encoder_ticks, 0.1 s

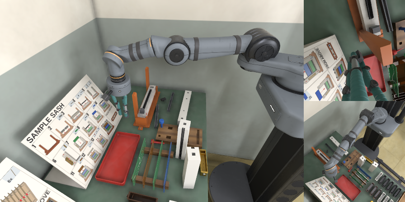R joints 21 -27 85 20 -27 88 50, 733 -8 873, 2 -2 -100, -94 -35 -1, 20. Torso joints 826. Base. Camera 478 601 1468, 14 -76 -64, -99 -15 -3
2291,1736,3016,2272,1740,3052,2618,20,826,0,0,2048

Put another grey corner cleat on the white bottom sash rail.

2415,1573,2957,2310,1729,3056,2606,17,826,0,0,2048
